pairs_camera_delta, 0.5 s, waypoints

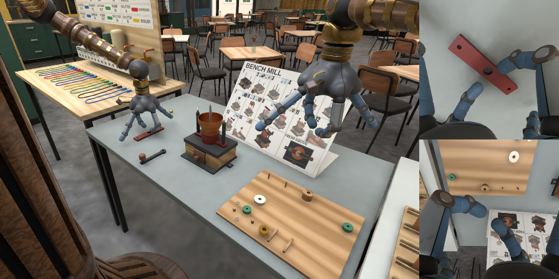R 272 -22 601, 0 85 52, -6 -52 85, 18, tips 0 -19 163, 146 0 157, 0 19 162, -146 0 158. L -292 -49 1114, 0 85 52, -76 -34 55, 40, tips 0 31 163, 140 0 162, 0 -28 161, -143 0 160. Base. Camera 1343, 0 -85 -52

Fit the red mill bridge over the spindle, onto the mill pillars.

R: position x=+0 y=+0 z=+0 rotation rx=+0.1 ry=+0.0 rz=+0.0 grip=+1 thumb thumb_x=+0 thumb_y=+0 thumb_z=+0 index index_x=+0 index_y=+0 index_z=+0 middle middle_x=+0 middle_y=+0 middle_z=+0 ring ring_x=+0 ring_y=+0 ring_z=+0 | L: position x=+2 y=+22 z=+10 rotation rx=-0.1 ry=+0.7 rz=+0.5 grip=+4 thumb thumb_x=+0 thumb_y=+1 thumb_z=+0 index index_x=+5 index_y=+0 index_z=-4 middle middle_x=+0 middle_y=-3 middle_z=+1 ring ring_x=-3 ring_y=+0 ring_z=-3 | base forward=+0 left=+0 turn_left=+0.0
